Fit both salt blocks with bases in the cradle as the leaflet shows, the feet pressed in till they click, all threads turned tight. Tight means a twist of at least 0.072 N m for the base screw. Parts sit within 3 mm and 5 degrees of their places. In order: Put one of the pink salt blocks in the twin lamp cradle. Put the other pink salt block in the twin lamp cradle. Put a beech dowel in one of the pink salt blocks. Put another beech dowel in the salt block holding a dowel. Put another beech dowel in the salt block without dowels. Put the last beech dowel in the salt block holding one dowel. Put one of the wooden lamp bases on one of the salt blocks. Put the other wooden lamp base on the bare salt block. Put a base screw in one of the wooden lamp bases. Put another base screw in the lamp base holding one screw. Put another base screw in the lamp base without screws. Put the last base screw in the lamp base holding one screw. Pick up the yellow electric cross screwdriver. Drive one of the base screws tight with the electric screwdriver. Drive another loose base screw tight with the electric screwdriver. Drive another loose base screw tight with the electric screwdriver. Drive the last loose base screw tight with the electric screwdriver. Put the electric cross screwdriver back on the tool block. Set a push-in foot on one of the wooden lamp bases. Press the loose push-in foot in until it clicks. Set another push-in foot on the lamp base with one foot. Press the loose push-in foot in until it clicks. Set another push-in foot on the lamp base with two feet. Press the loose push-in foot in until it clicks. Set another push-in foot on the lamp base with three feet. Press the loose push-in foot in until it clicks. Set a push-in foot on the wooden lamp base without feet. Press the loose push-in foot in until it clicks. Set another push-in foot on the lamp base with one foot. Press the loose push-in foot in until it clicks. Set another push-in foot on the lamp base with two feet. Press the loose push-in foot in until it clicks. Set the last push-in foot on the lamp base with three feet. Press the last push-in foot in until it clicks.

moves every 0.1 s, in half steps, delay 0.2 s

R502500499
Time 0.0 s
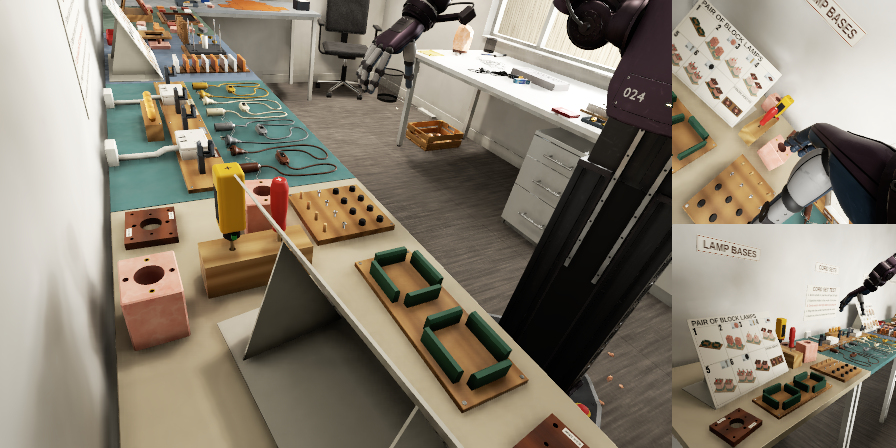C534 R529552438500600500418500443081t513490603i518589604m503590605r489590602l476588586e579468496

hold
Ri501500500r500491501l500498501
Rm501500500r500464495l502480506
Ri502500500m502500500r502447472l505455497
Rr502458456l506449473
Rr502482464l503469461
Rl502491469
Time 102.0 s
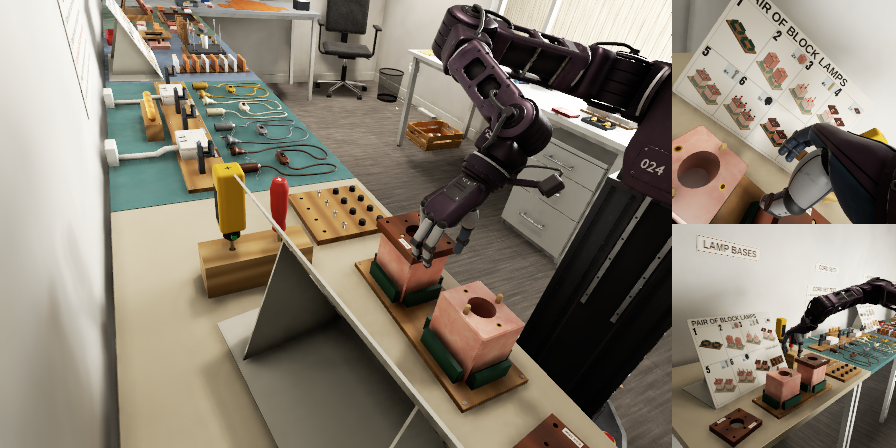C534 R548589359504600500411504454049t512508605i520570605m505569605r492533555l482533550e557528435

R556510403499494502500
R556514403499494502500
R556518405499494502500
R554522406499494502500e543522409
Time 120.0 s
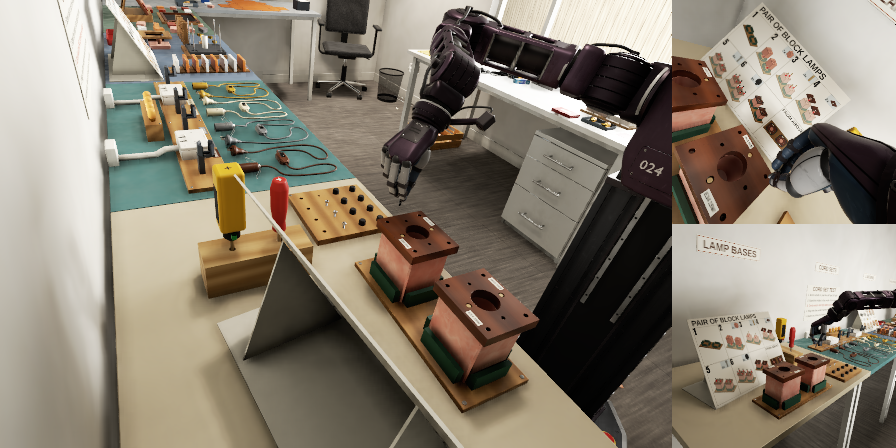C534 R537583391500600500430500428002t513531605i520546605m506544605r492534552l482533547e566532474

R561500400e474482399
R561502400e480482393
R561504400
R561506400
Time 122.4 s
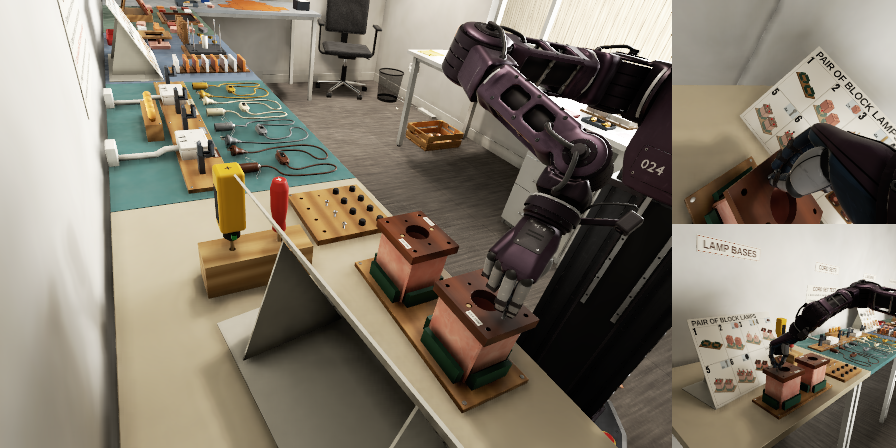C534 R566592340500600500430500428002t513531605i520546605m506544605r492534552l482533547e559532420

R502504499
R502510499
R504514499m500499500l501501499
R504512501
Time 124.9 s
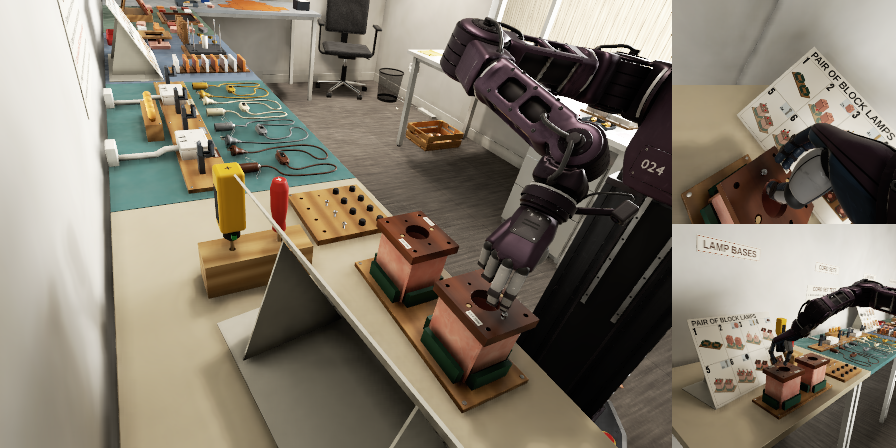C534 R564589343500600499430500428022t513522604i520557605m506557605r492534555l482533550e558531422

R447486592
R446488594
R446492594502500501500e512500609
R446496596e519502605
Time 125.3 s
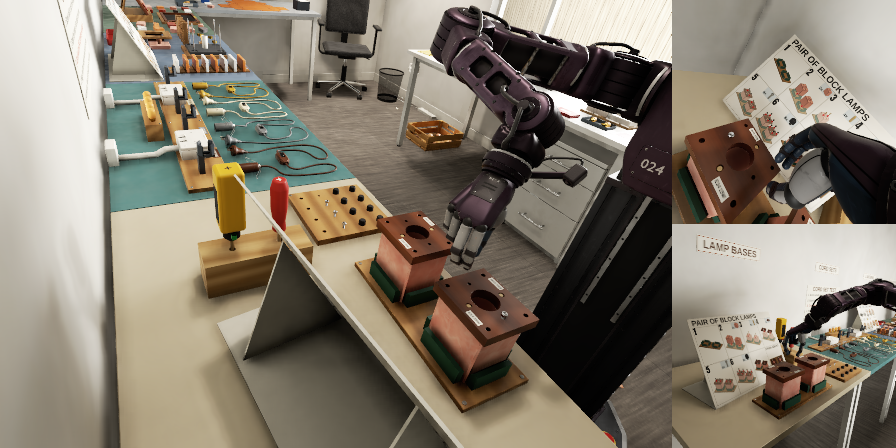C534 R554586360500600499430500428022t513522604i520557605m506557605r492534555l482533550e557529440

R446498594e525506603
R446500596
R444502597
R444506595
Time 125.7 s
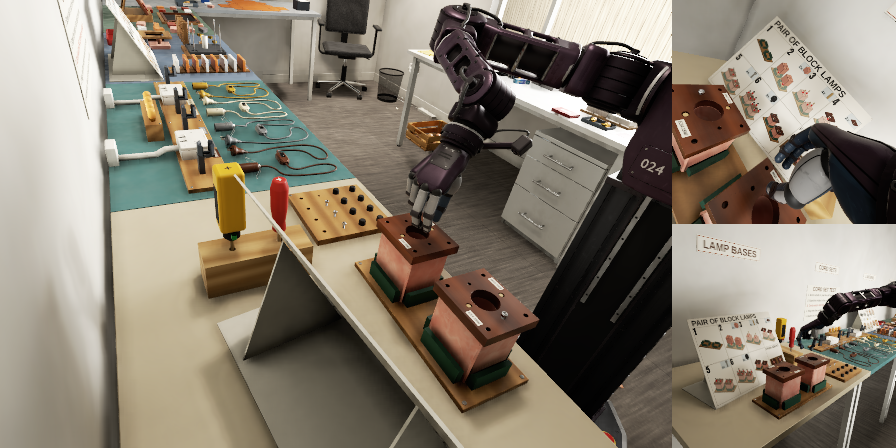C534 R543585380500600500430500428022t513522604i520557605m506557605r492534555l482533550e561530461

R444508595
R446510594
R446514594
R445518592
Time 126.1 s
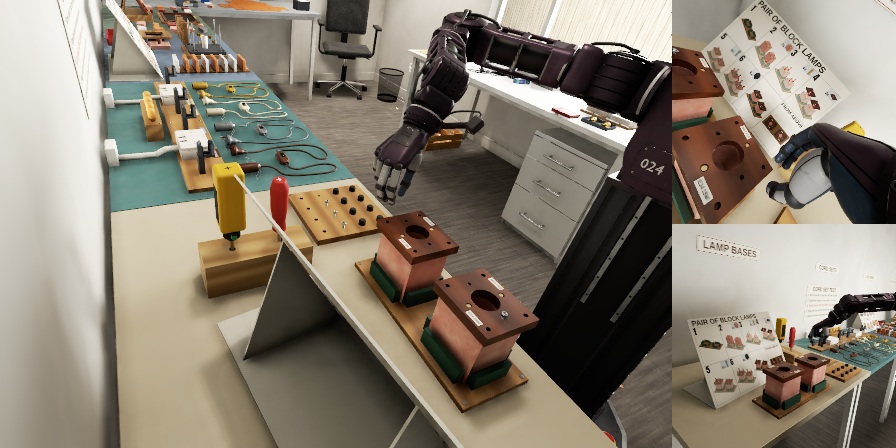C534 R531587399500600500430500428022t513522604i520557605m506557605r492534555l482533550e568534478

R445522592
R445528592
R447534592
R450544587
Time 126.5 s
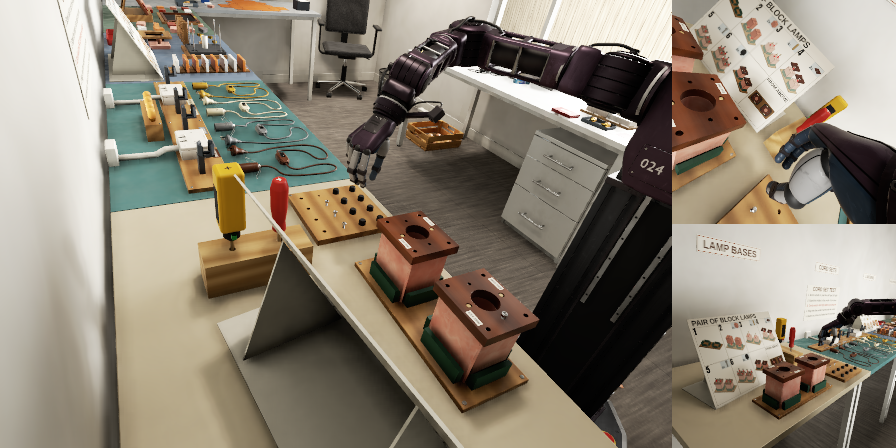C534 R521591418500600500430500428022t513522604i520557605m506557605r492534555l482533550e575538488

R451552583
R455564575
R462576565
R472582549e480508481
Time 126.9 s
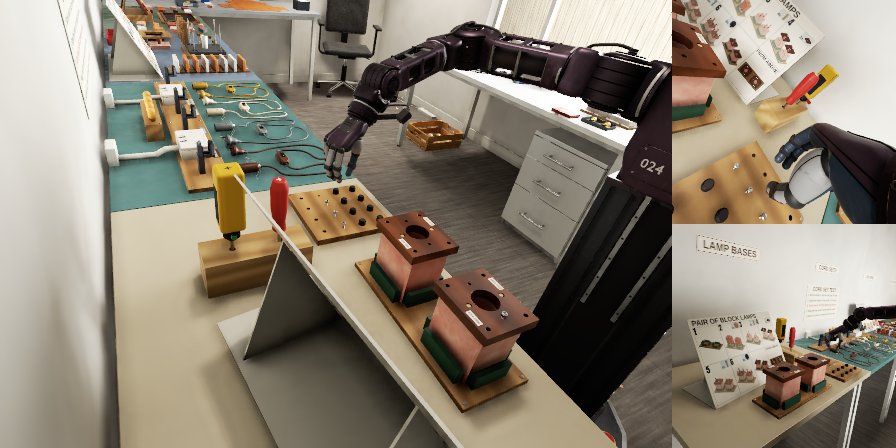C534 R511599434500600500430500428022t513522604i520557605m506557605r492534555l482533550e578540491

R483580530
R493568512
R501552504
R502530499
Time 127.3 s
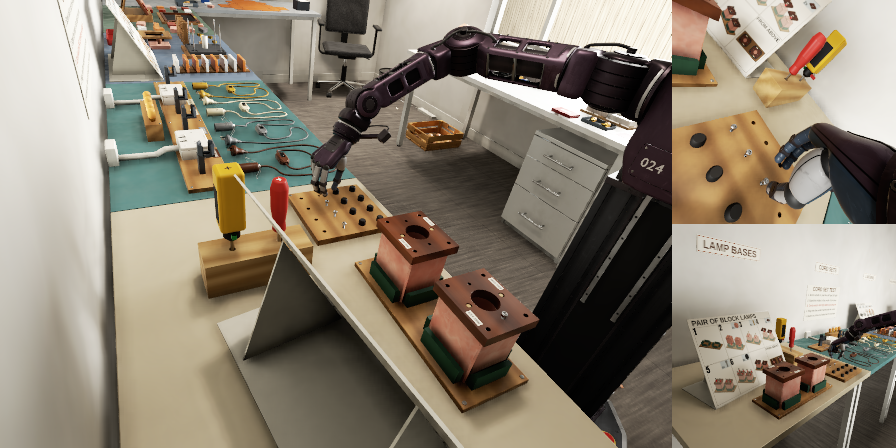C534 R505616445500600500430500428022t513522604i520557605m506557605r492534555l482533550e575542487

R502514499
hold
hold
hold
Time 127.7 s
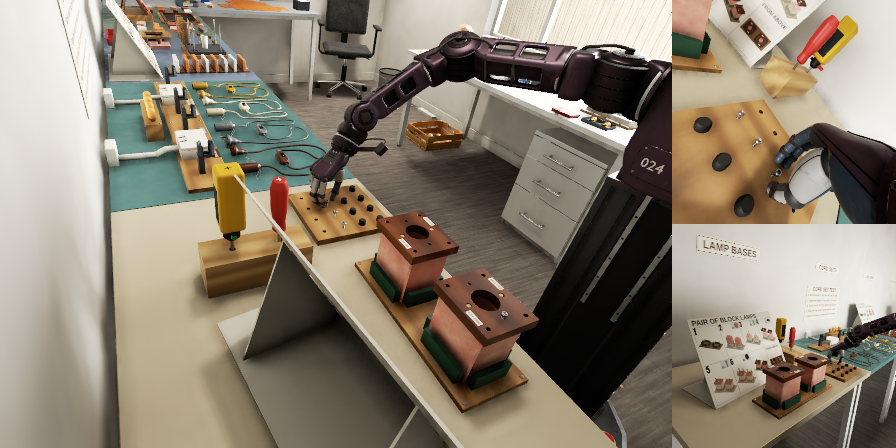C534 R505622445500600500430500428022t513522604i520557605m506557605r492534555l482533550e573545485

hold
Rt500504500i500495500m500495500
hold
R503498497i500495500m500495500
Rt500503501i500494500m500495500
Rt500503501i500495500m500495500
Rt500504500i500494500m500494500
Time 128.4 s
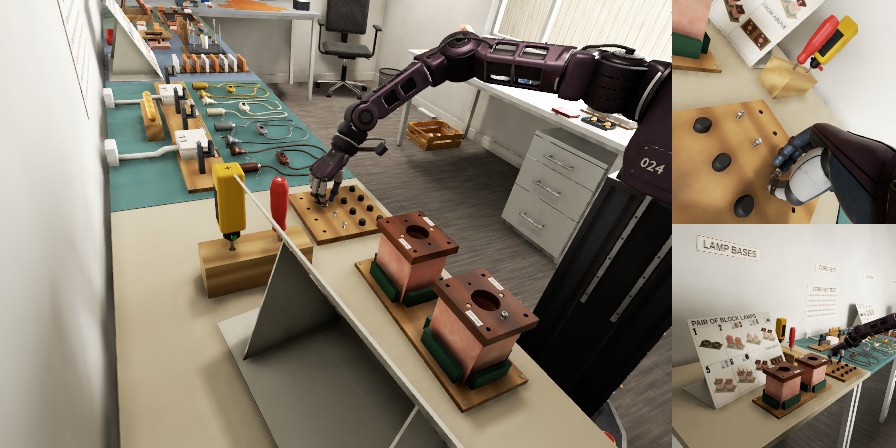C534 R505622445500600500430500428014t513525604i520552605m506552605r492534555l482533550e573545485

Rt500506500i500494500m500494500
Rt500506500i500495500m500494500
Rt500502499i500498499m499498499
Rt500505498i499498498m499498498r500500499l500500499
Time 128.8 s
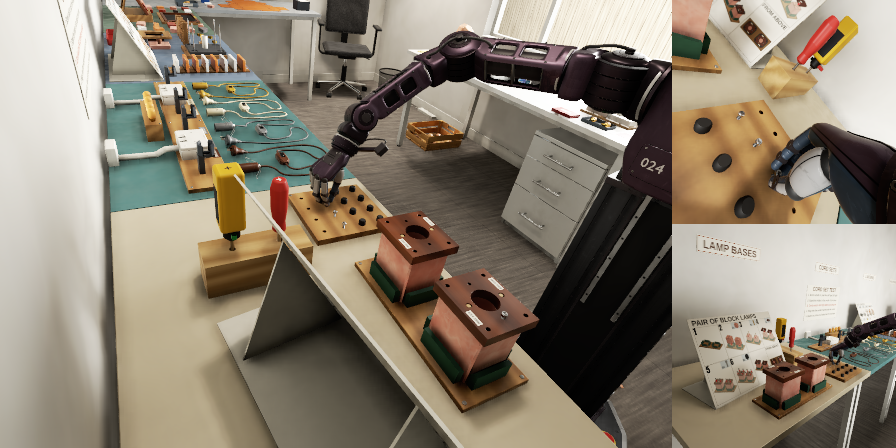C534 R505622445500600500430500428004t513529605i520545606m506546606r492534555l482533550e573545485

R502496499r500500498l500500498
R502484499t500505498i500500499m500499499
R501466498i500501499r500500498l501501498
R505448495
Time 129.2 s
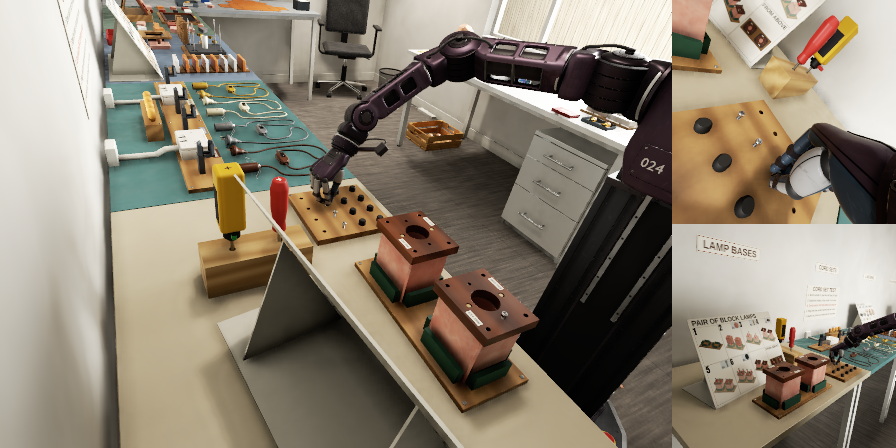C534 R505622445500600500430500428001t512529605i520542605m505544605r492534554l482533549e573545485

R507432490
R516418477
R526410459
R538414442
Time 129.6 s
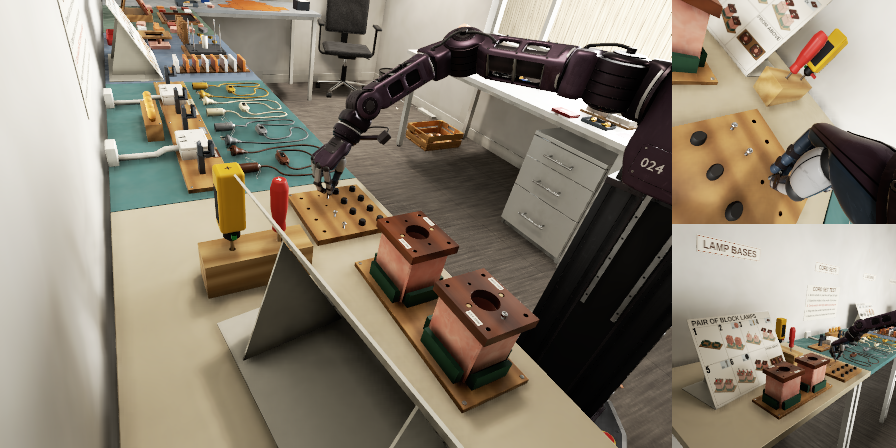C534 R505613444500600500430500428001t512529604i519542605m505545605r492534552l482534547e575542488

R546422429
R552436419
R554448412
R555458409t502504499i501503500
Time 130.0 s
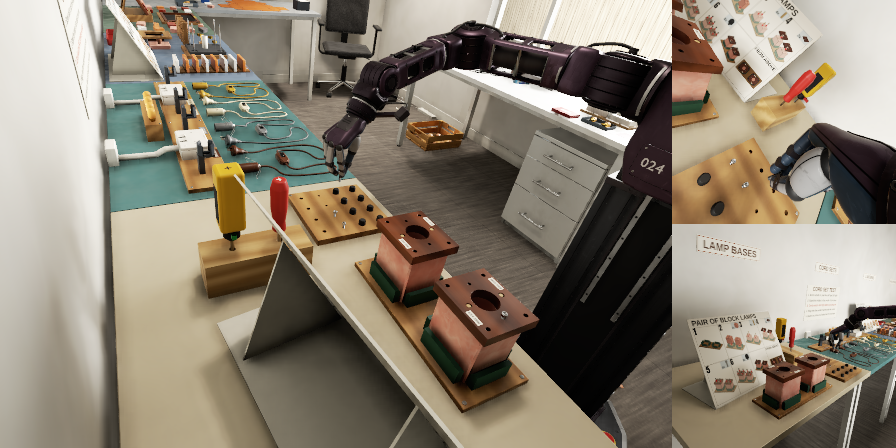C534 R512596434499600500430500428001t512530604i519541605m505545605r492534552l482534547e579540492

R557464407
R560470404
R560476402e469472455
R560482402e464466448
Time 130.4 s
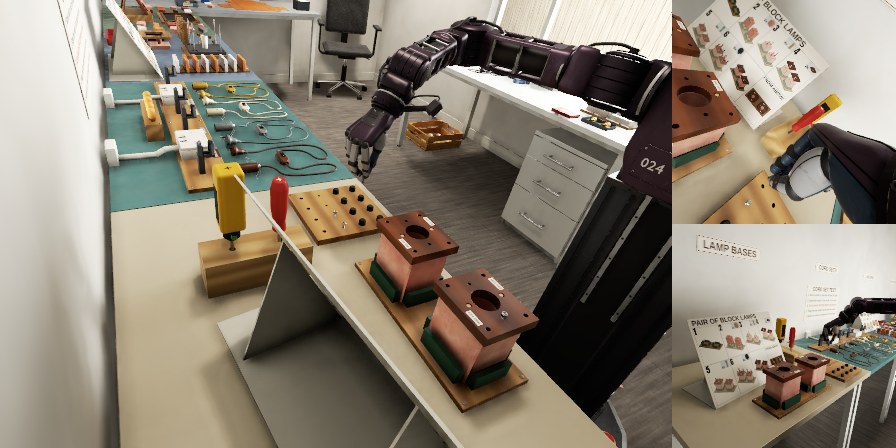C534 R522587417499600500430500428001t513530604i520541605m505546605r492534552l482534547e576538489

R560484402
R562490403
R562494403
R561496402
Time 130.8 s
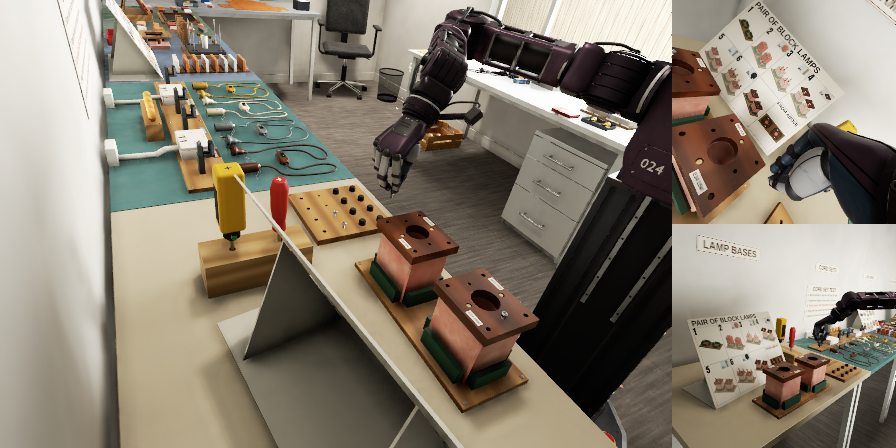C534 R533583397499600500430500428001t513530604i520542605m505546605r492534552l482534547e569532478

R561500402e469478411
R563504401e473480404
R562508403t499504499m500497499e479486396
R556512411e485496402
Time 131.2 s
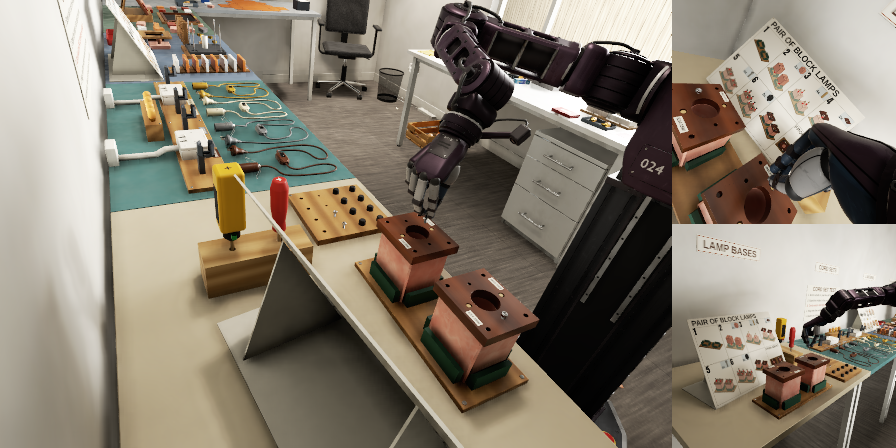C534 R544582380500600500430500428001t513530604i520542605m505546605r492534552l482534547e561528462

R549516422e491500411
R535522447
R520524469
R509516489
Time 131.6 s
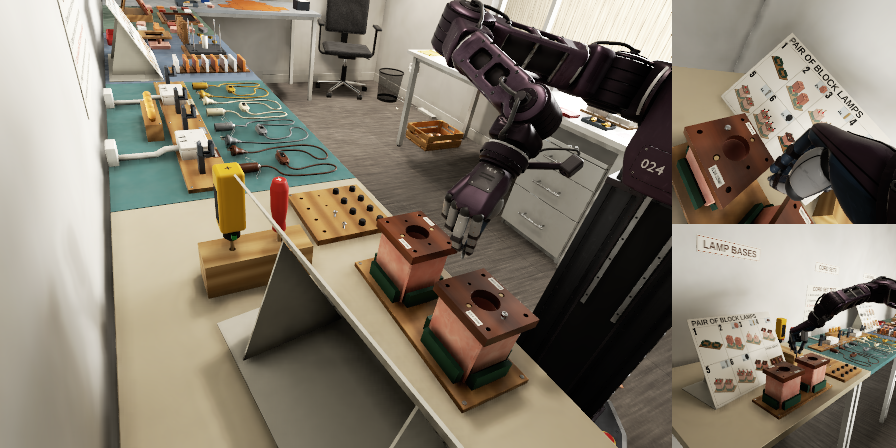C534 R556585360500600501430500428001t512530604i520542605m505545606r492534552l482534547e558527442

hold
hold
R506506498
R508512498
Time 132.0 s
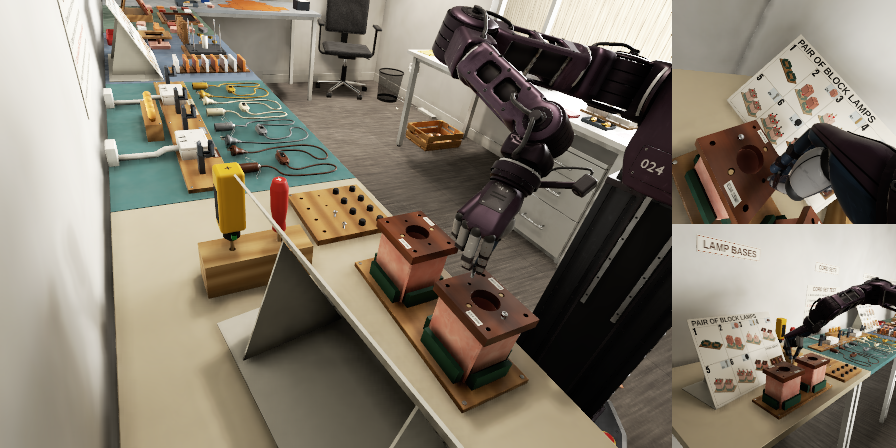C534 R558588356500600500430500428001t512530604i520542605m505545606r492534552l482534547e557528437

R506514498
R502508499
R499506498
R498506499
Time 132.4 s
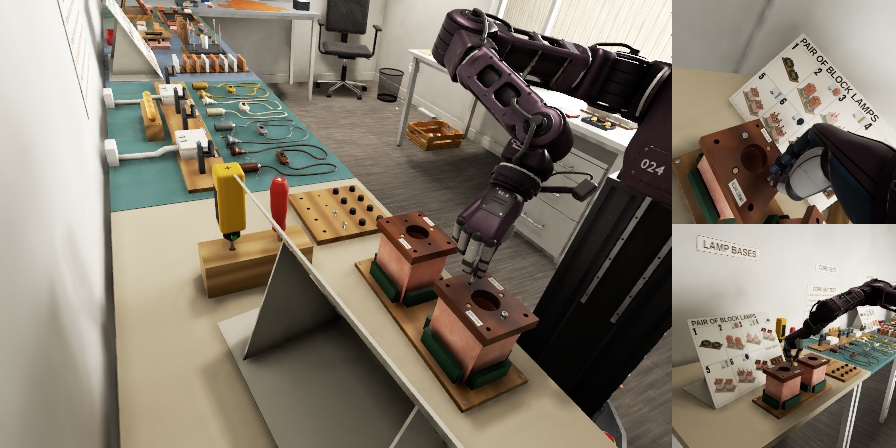C534 R559590356500600500430500428001t512530604i520542605m505545606r492534552l482534547e557529436

R498506499
R498504499
R500502500
hold
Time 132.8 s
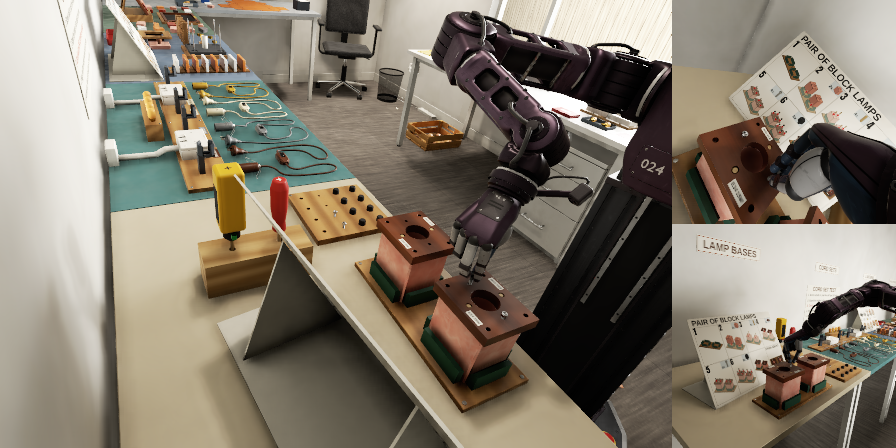C534 R558592355500600500430500428001t512530604i520542606m505545606r492534552l482534547e557530436

hold
hold
R502504499
R504510499
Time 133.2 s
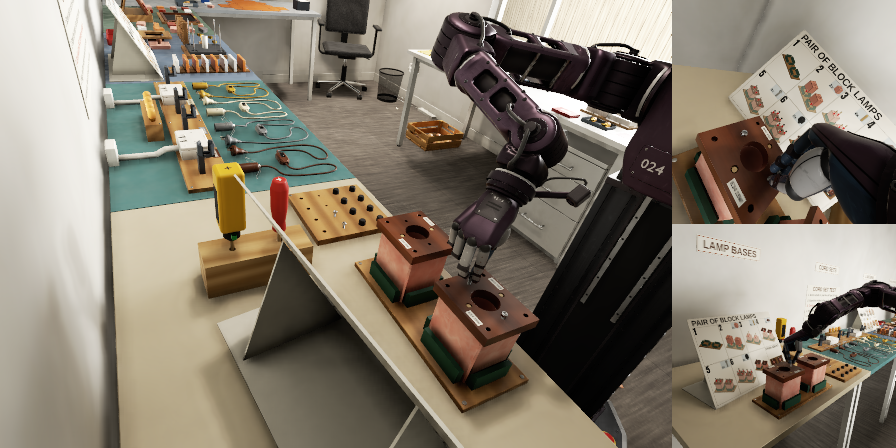C534 R558592356500600500430500428001t512530604i520542606m505546606r492534552l482534547e557531436

R504514501
R504512501
R504508501
hold
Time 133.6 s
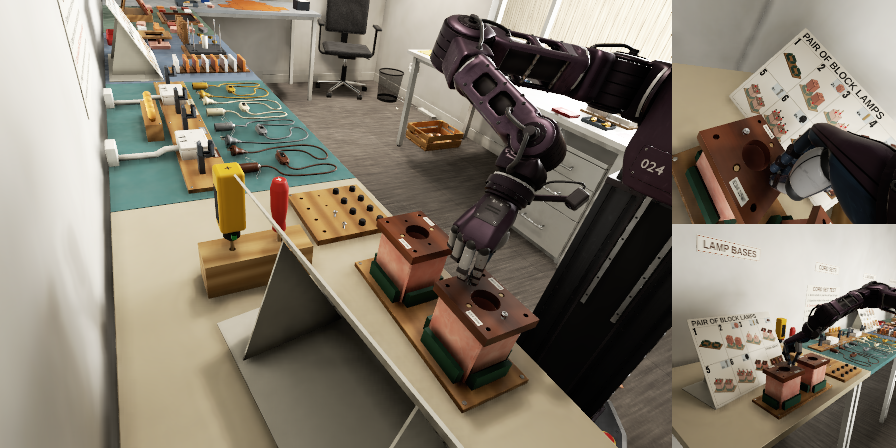C534 R558594356500600500430500428001t512530604i520542606m505546606r492534552l482534547e557532436

hold
hold
Rt500502500i500501500m500498499
Rt500499500i500500501m500499500
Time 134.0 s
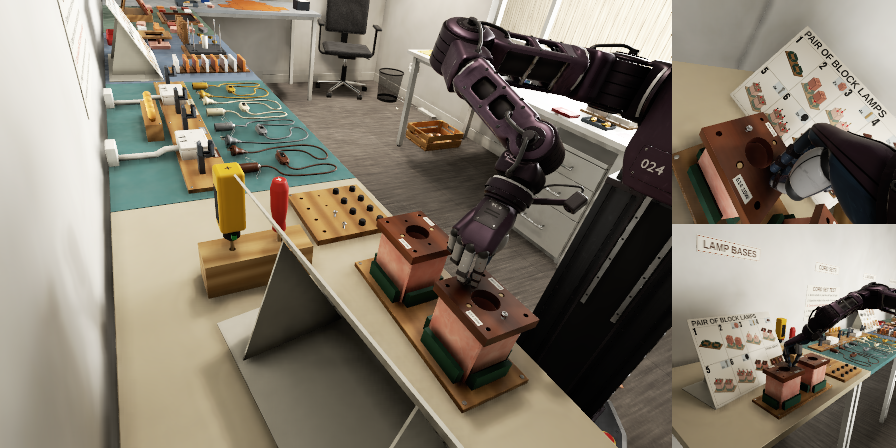C534 R558595356500600500430500428002t512530604i520543606m505545606r492534552l482534547e557532436

Rt500498500i500502501m500502500
Rt500496500i500506501m500505500
Rt500490500i499514500m500512500r500500501l500500501
Rt500492500i499510499m500510500r500500502
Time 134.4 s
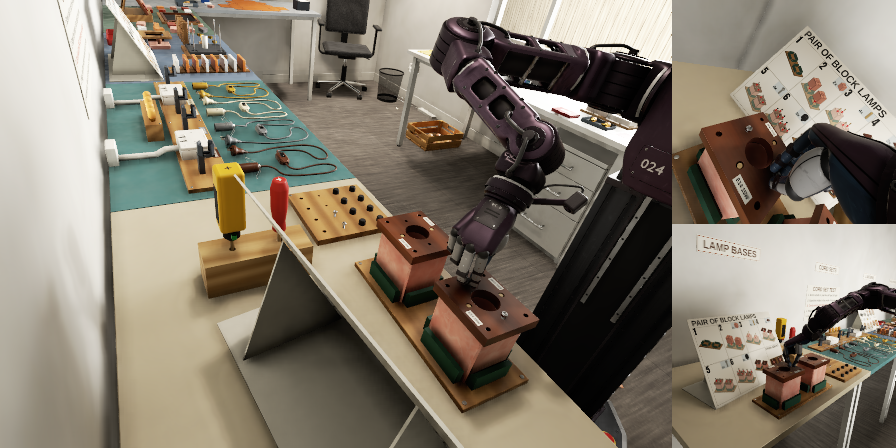C534 R558595356500600500430500428004t512528605i520543606m505546606r492534552l482534547e557532436

Rt500497500i500509499l500500501
Ri501504500r500500502l500500501
Ri501502500l500500501
hold
